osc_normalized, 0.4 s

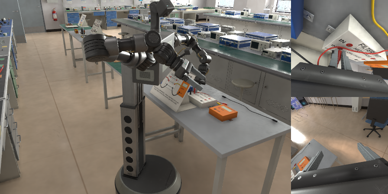R 412 -449 458, 82 8 -57, 6 -100 -6, 110. L 278 378 68, -18 -65 -74, 96 -27 0, 11. Base. Camera 526 -1457 838, -32 85 -42, 94 35 -1

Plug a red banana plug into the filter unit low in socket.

[0.000, 0.000, 0.000, 0.000, 0.000, 0.000, -1.00, 0.001, 0.001, 0.000, 0.000, 0.000, 0.000, 0.52, 0.000, 0.000, 0.000]
